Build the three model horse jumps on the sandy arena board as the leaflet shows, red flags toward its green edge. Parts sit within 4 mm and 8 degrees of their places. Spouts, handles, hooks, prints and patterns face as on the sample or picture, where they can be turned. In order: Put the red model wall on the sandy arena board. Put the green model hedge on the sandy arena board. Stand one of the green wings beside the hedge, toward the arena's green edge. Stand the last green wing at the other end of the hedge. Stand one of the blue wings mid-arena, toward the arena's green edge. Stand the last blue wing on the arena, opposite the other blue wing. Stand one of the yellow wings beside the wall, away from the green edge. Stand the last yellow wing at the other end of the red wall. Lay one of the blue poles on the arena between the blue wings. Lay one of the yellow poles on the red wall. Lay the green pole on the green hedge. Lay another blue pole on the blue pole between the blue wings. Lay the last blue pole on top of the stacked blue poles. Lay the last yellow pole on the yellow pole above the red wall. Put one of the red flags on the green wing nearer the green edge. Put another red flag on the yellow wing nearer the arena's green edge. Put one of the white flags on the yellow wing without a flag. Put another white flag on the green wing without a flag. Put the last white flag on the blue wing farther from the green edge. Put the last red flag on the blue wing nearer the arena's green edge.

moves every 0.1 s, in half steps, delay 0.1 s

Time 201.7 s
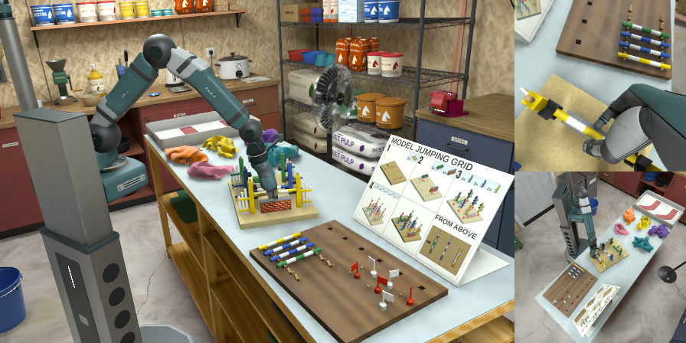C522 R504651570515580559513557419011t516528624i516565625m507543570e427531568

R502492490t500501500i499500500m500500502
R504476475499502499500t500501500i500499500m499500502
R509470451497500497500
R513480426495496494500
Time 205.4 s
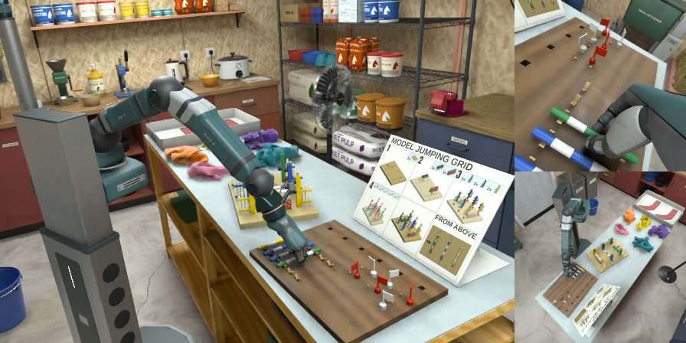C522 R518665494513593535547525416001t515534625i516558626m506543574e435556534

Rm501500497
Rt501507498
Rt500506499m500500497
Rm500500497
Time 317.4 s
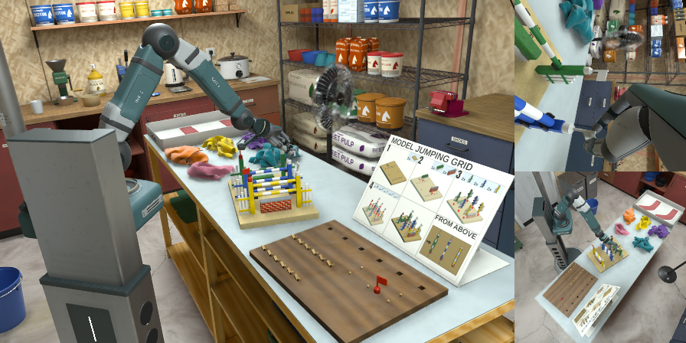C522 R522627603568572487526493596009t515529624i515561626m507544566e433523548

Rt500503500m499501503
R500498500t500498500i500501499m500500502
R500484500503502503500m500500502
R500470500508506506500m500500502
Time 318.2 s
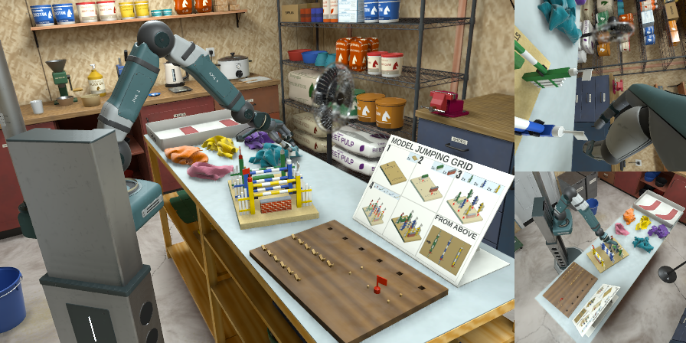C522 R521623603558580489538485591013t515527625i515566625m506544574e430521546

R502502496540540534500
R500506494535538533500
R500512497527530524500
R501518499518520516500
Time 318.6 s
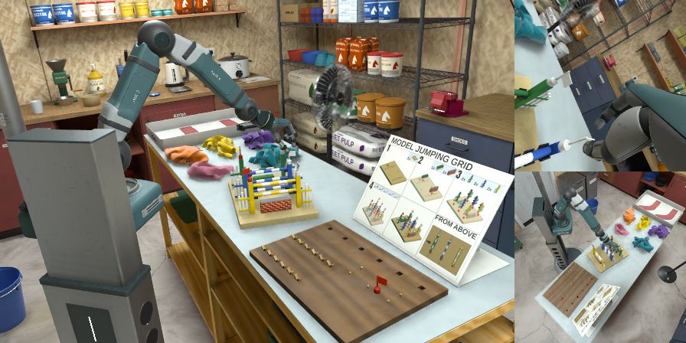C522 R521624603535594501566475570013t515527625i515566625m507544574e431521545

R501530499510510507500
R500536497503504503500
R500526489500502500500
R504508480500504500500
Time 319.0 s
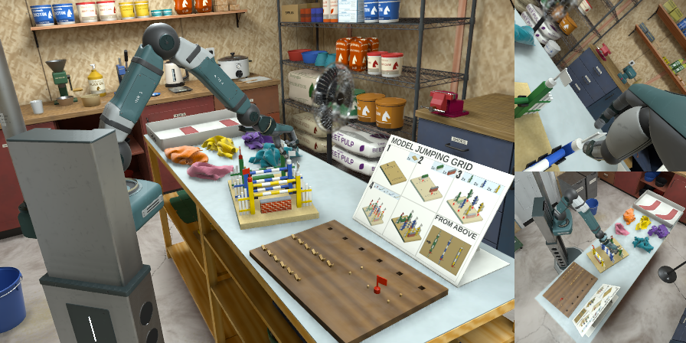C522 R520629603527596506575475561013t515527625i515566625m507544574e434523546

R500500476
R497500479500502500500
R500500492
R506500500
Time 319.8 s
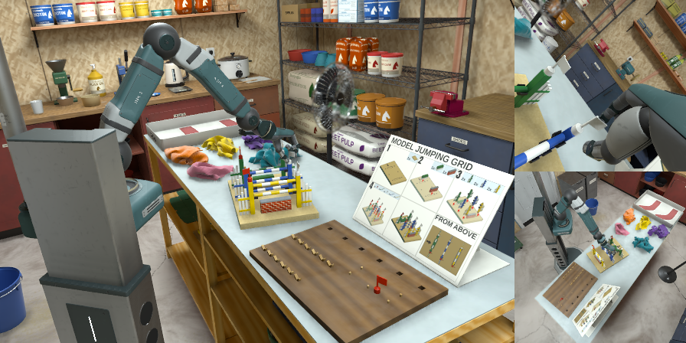C522 R520631597528596505577475559013t515527625i515566625m507544574e434522545

hold
R499498499
R504490502
R508478503
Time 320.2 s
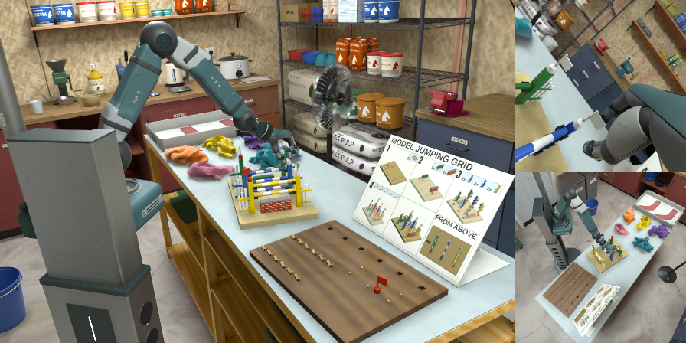C522 R518630596528596505577475559013t515527625i515566625m507544574e433521544

R508464503
R504454502
R501466501
hold
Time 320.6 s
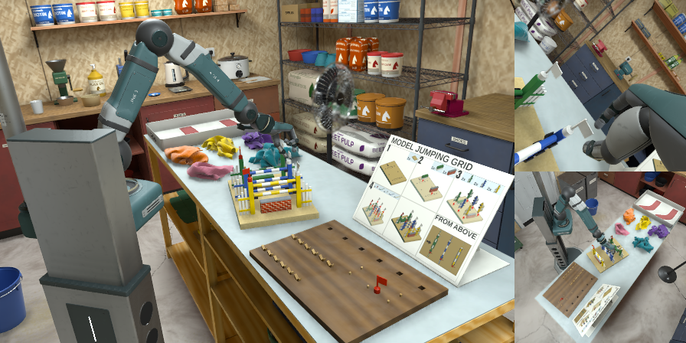C522 R520624596528596505577475559013t515527625i515566625m507544574e430519542

hold
hold
R507500475497502500500t500497500i500503500
R516500447494506497500
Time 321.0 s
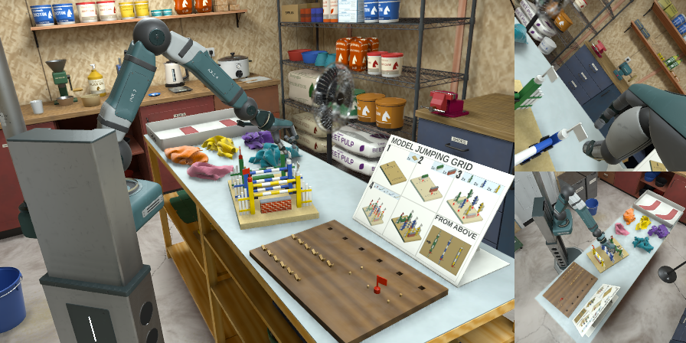C522 R520622597528596505577475559013t515527625i515566625m507544574e429519541

R526500419492508497500
R531500401489510497500
R536500388487512495500
R537500381487512495500
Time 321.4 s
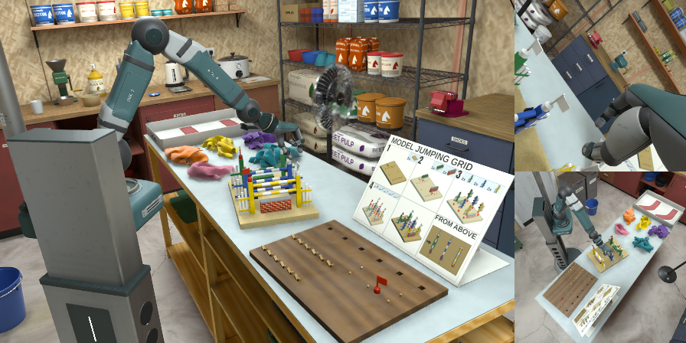C522 R525622581530595498579476556017t515525625i515569625m507544574e429518537

R539500380486514497500
R539500380486514497500
R537500378485512498500
R539500377485512498500
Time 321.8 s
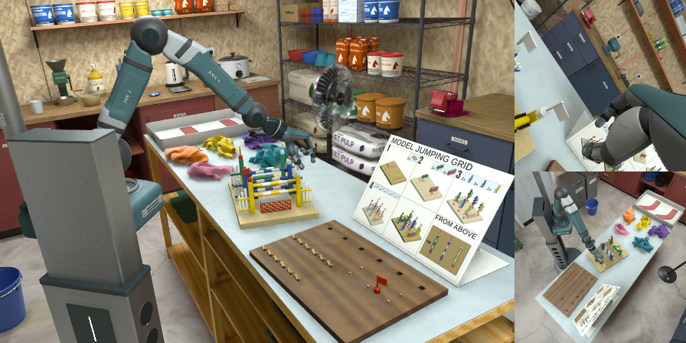C522 R532622557532594486584479550017t515524625i515569625m507544574e431517530

R539500377486512499500
R539500377486512499500
R537500378486512499500
R539500377486512499500
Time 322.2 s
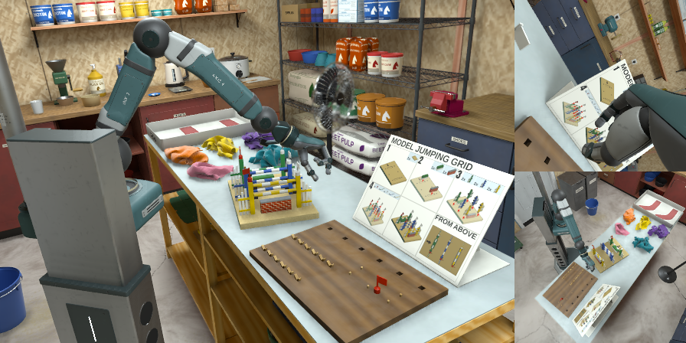C522 R540622532530592474588484545017t515524625i515569625m507544574e435519524

R539502377486510502500
R537500378486510502500
R537500381486508502500
R537500378486508502500
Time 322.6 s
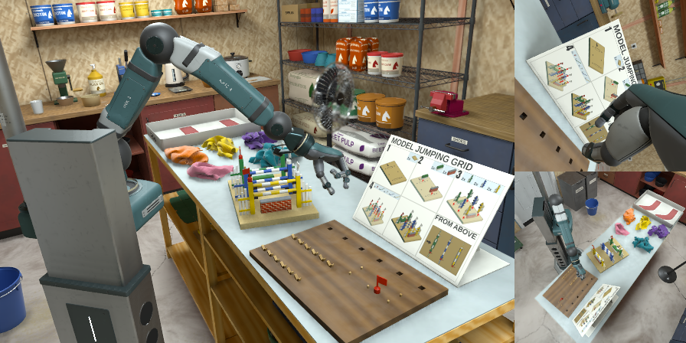C522 R548622507527589463591489539017t515524625i515569625m507544574e440522517

R537500378486508502500
R537500378486508502500
R536504380486506502500
R534514384487506504500
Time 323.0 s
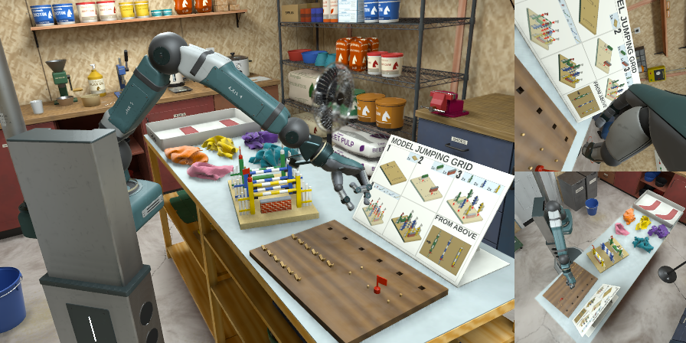C522 R557622481523585453593494535017t515524625i515569625m507544574e447528509

R532544399489504502500
R524576420491504502500
R515598448
R508602473
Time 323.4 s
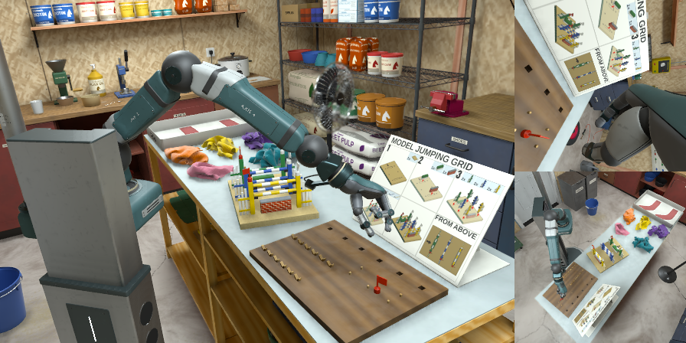C522 R563631460519582446595500532017t515524625i515569625m507544574e456539500

R503586489499500499500
R500564494
R500534497
hold
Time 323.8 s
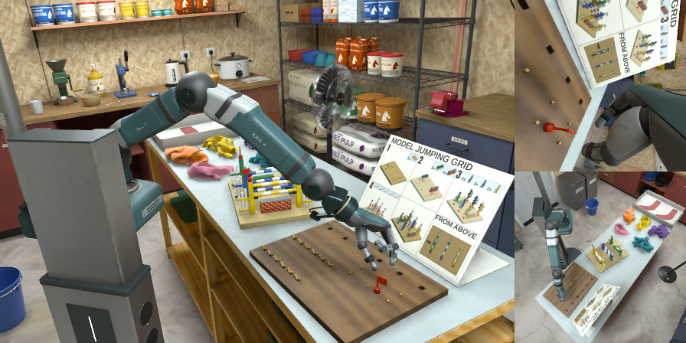C522 R564649456518581445595500531017t515524625i515569625m507544574e462550496

hold
hold
hold
R500516503
R500532503
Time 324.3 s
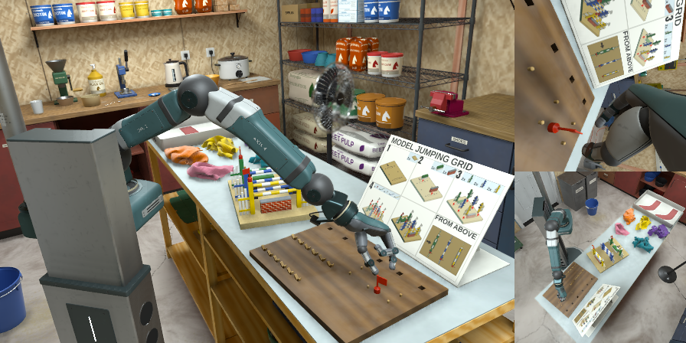C522 R564650456518581445595500531017t515524625i515569625m507544574e463551496

R500540500
R500534500
R500520500
R500506500
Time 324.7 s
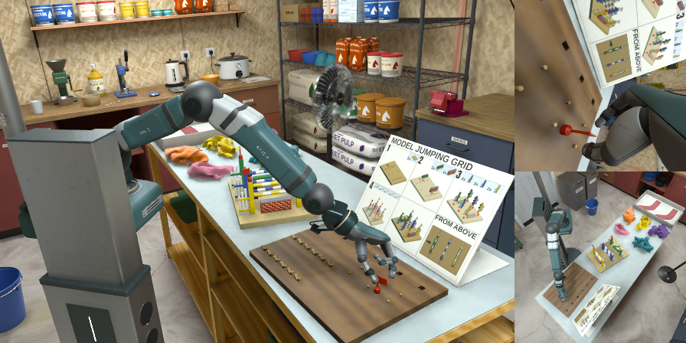C522 R564657456518581445595500531017t515524625i515569625m507544574e465555495

R500500500
Rt501507500i500496500
hold
Ri500496500
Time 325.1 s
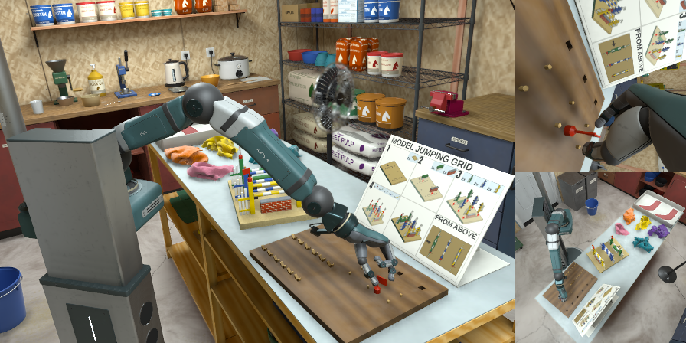C522 R564658456518581445595500532013t515527625i515568625m507544574e465556495

Rt500505500i500495500
Rt500505500
Ri500495500
Rt499505500i500495500
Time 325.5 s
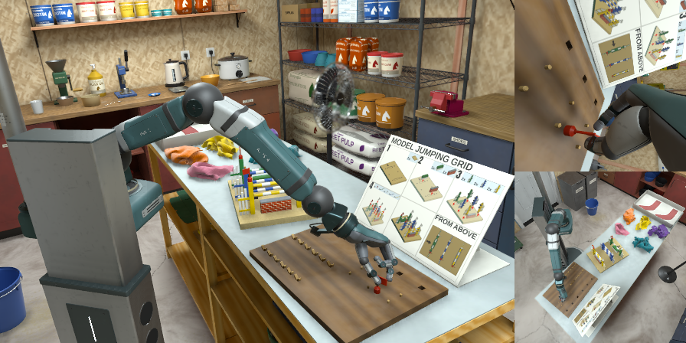C522 R564658456518581445595500532004t516534625i515562625m507544574e465556495

Rt499505500i500495500
Rt500505500i501495500
Rt500505500i501495500
Rt500505500i501495500
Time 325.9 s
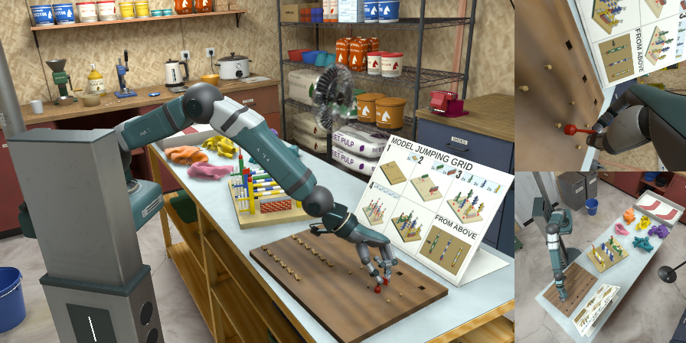C522 R564658456518581445595500532000t515539625i516557626m507544574e465556495

Ri500495500
Rt500504498i500496498
Rt501508497i501493497m500500497
Rt501509496i501493496
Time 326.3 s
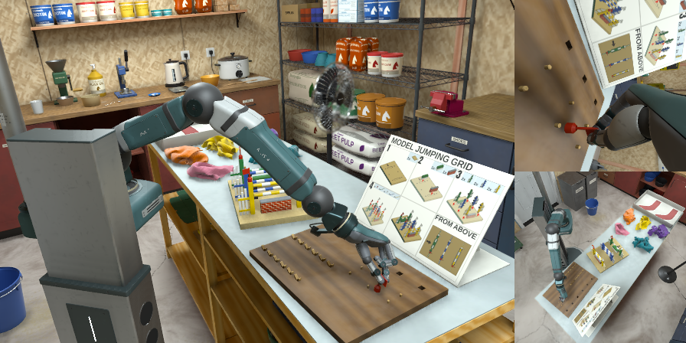C522 R564658456518581445595500532000t515541625i516554626m507544574e465556495

R499496501t501509497i501492497m500500497
R497480503m500500497
R492464512500498500500m500500497
R477464537500496500500m500500497
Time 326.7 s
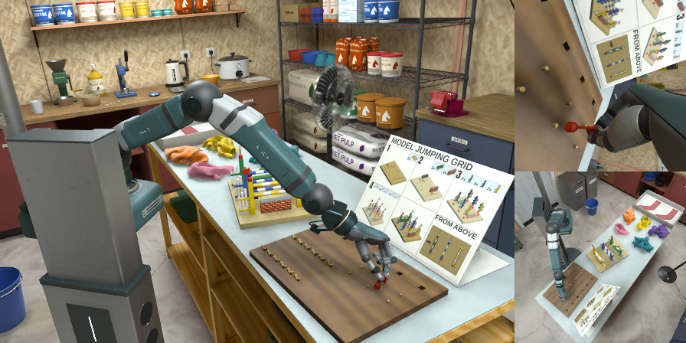C522 R564657456518581445595500532000t515542624i516555625m507544570e465555495

R461474566499492499500
R447478590500490497500m500500497
R439476602501488499500
R435476606501486499500
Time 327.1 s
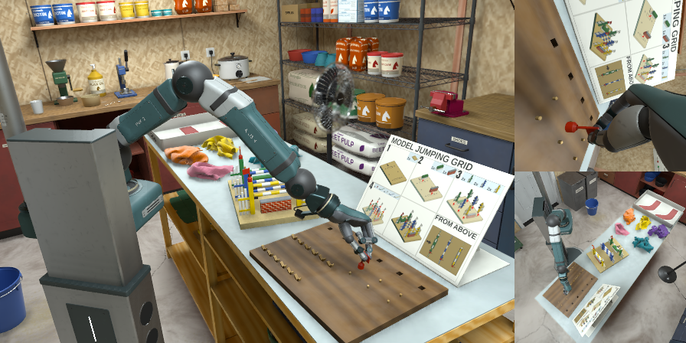C522 R555650472523581446593498538000t515542624i516554625m507544566e460544501

R435476606501486499500m500500497
R435476609501484499500
R435476612501482499500
R435476612501482499500
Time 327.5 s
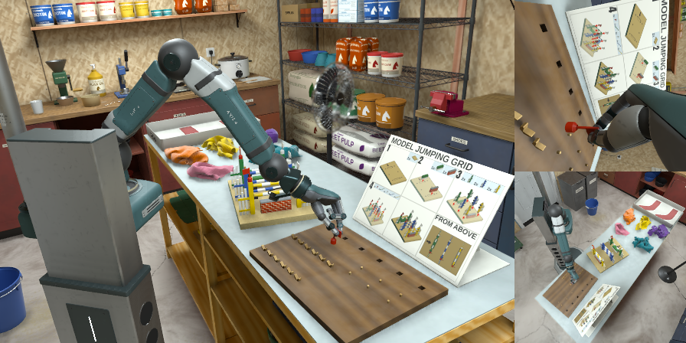C522 R542645494531581449588497548000t515542624i516554625m507544563e451531511

R436476611501480499500
R436476611501480499500
R435478612503478497500
R433476613503478497500
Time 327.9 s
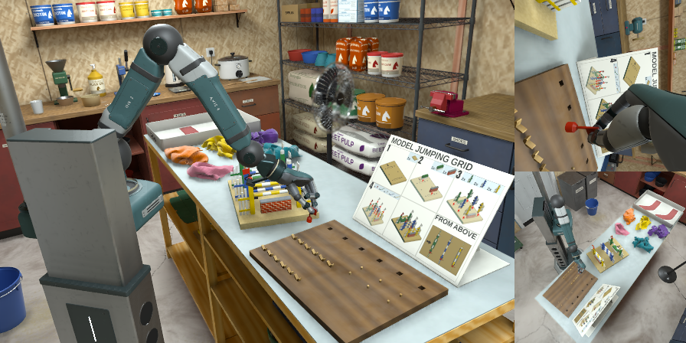C522 R530640514538580454581495558000t515542624i516554625m507544563e441523519

R435476612501476499500
R435476612501474499500
R436476613501474499500
R436476613503472500500
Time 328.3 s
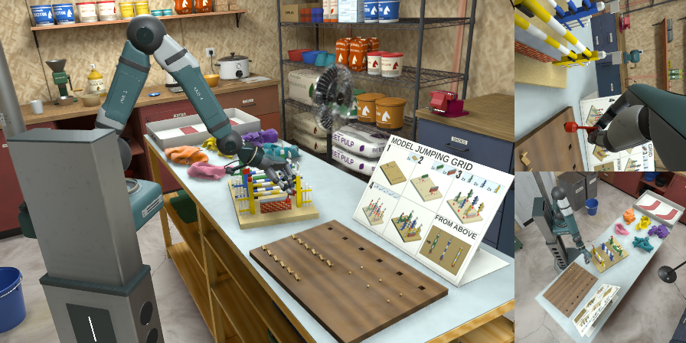C522 R514634539548580463568493573000t515542624i516554625m507544563e430516526

R435476612503472500500
R433476613504470499500
R434476615504470499500
R434476615503468500500
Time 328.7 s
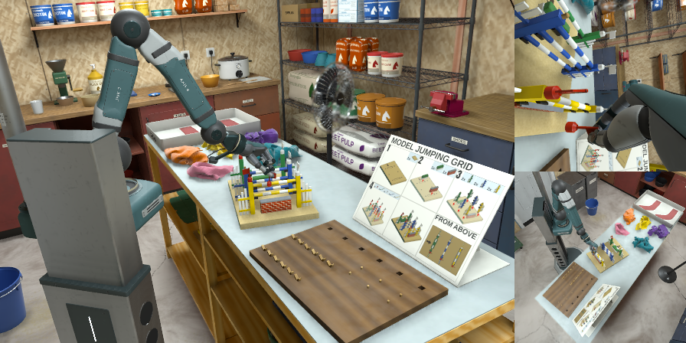C522 R503630559554580474554491584000t515542624i516554625m507544563e419512531

R433478613503468500500
R435478609504470499500
R439478602504472499500
R451482586503478500500
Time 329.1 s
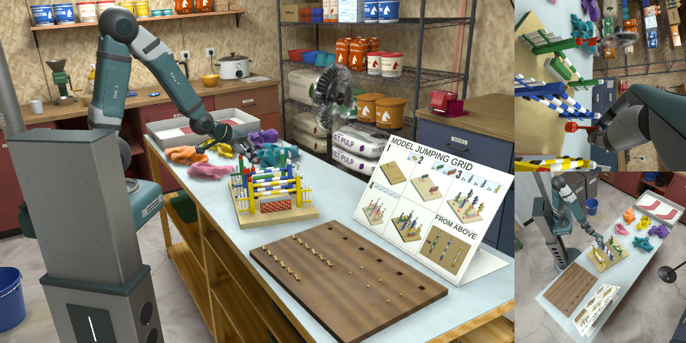C522 R488624584560579489532489594000t515542624i516554625m507544563e411511533

R463486566501482501500
R479492539
hold
hold
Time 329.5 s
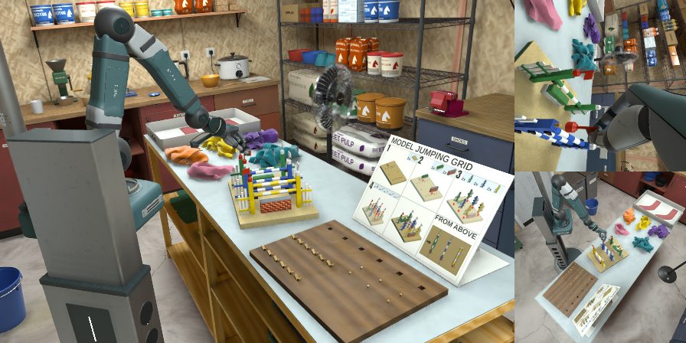C522 R482622595560580495523489597000t515542624i516554625m507544563e408510534

hold
R500500503
hold
hold
R500500503
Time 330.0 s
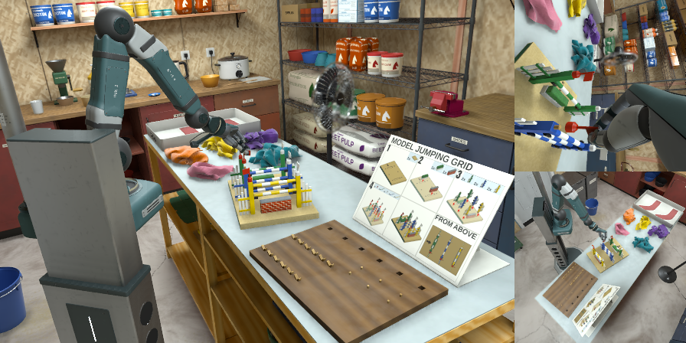C522 R482622595560580496523488597000t515542624i516554625m507544563e408510534

hold
hold
hold
R500508497500498497500
R499514496499498496500
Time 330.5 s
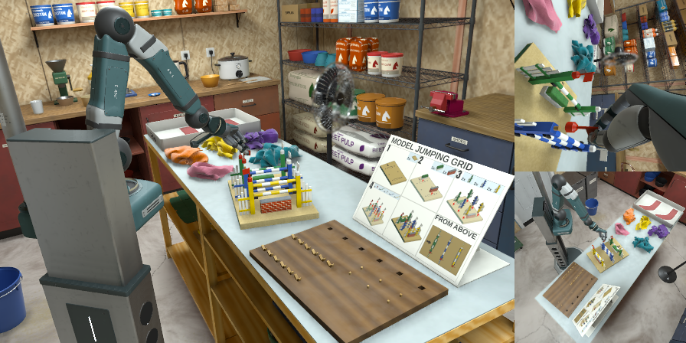C522 R482622596560580496522488597000t515542624i516554625m507544563e408510534

R499512496
R499506499
R500506500
R500512500
